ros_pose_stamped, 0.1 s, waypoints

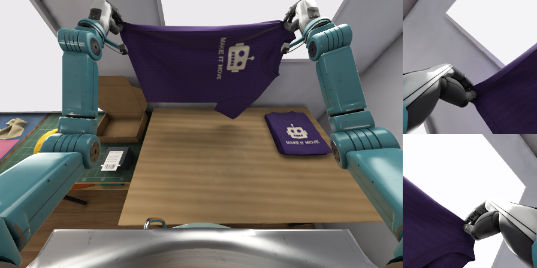R 743 -319 549, 87 0 -50, 50 1 87, 0, tips 18 46 121, 22 60 126, 4 59 126. L 738 302 546, 86 1 -51, -51 0 -86, 0, tips 17 -44 121, 21 -59 125, 4 -57 125. Base. Head 0 52. Camera 115 0 689, 62 0 -79, 0 -100 0
right_pose: {position: {x: 0.7429, y: -0.3189, z: 0.5490}, orientation: {x: 0.610, y: 0.615, z: 0.354, w: 0.354}}
right_gripper: {position: 0.0000}
right_thumb: {thumb_x: 0.0181, thumb_y: 0.0457, thumb_z: 0.1213}
right_index: {index_x: 0.0218, index_y: 0.0604, index_z: 0.1259}
right_middle: {middle_x: 0.0044, middle_y: 0.0588, middle_z: 0.1258}
left_pose: {position: {x: 0.7380, y: 0.3016, z: 0.5458}, orientation: {x: -0.616, y: 0.611, z: -0.350, w: 0.353}}
left_gripper: {position: 0.0000}
left_thumb: {thumb_x: 0.0171, thumb_y: -0.0441, thumb_z: 0.1213}
left_index: {index_x: 0.0209, index_y: -0.0588, index_z: 0.1253}
left_middle: {middle_x: 0.0044, middle_y: -0.0566, middle_z: 0.1246}
base: {forward: 0.0000, left: 0.0000, turn_left: 0.000}
head: {pan: 0.000, tilt: 0.908}

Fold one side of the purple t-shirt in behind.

right_pose: {position: {x: 0.7298, y: -0.3202, z: 0.5055}, orientation: {x: 0.609, y: 0.617, z: 0.353, w: 0.351}}
right_thumb: {thumb_x: 0.0206, thumb_y: 0.0743, thumb_z: 0.1040}
right_index: {index_x: 0.0191, index_y: 0.0327, index_z: 0.1124}
right_middle: {middle_x: 0.0045, middle_y: 0.0453, middle_z: 0.1185}
left_pose: {position: {x: 0.7249, y: 0.3018, z: 0.5037}, orientation: {x: -0.618, y: 0.610, z: -0.349, w: 0.353}}
left_gripper: {position: 0.0009}
left_thumb: {thumb_x: 0.0204, thumb_y: -0.0733, thumb_z: 0.1043}
left_index: {index_x: 0.0195, index_y: -0.0322, index_z: 0.1119}
left_middle: {middle_x: 0.0047, middle_y: -0.0448, middle_z: 0.1182}
base: {forward: -0.0002, left: -0.0006, turn_left: 0.000}
head: {pan: 0.004, tilt: 0.910}
